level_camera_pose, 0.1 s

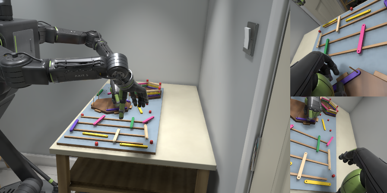R -38 380 914, 3 100 7, 44 -7 90, 96, tips 15 -12 123, 21 106 124, 4 106 125, -13 107 122, -28 104 102. L -122 508 1262, 1 100 1, -39 0 92, 8, tips 18 -30 106, 18 -63 108, 7 -43 71, -10 -42 62, -22 -40 56. Base. Camera 557, 2 34 94, 100 -5 0
R491595478503600507544493590096t500500500i500500500m500500500r500500500l500500500 L470627565501600501461500592008t500500500i500500500m500500500r500500500l500500500 B500500500

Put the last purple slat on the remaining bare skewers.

R491595478503600506544493590096 L468621564502600502457499590008m500500502r500500501l500500501
